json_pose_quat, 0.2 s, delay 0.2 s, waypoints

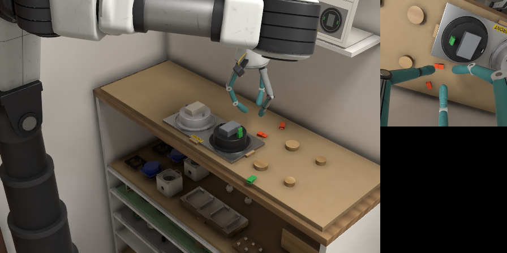R 526 -236 975, 16 4 -99, 18 98 6, 34, tips 0 -24 199, 20 12 199, -20 11 199. Base. Camera -375 -1000 1688, 56 63 -55, 74 -67 -2
{"arm": {"position": [0.526, -0.236, 0.975], "rotation": [0.076, 0.092, 0.993, 0.025], "gripper": 0.034, "thumb": [0.000, -0.024, 0.199], "index": [0.020, 0.012, 0.199], "middle": [-0.020, 0.011, 0.199]}, "base": [0.000, 0.000, 0.000]}

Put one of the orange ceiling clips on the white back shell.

{"arm": {"position": [0.564, -0.238, 0.931], "rotation": [0.121, 0.155, 0.980, 0.043], "gripper": 0.036, "index": [0.021, 0.012, 0.199], "middle": [-0.021, 0.012, 0.199]}}
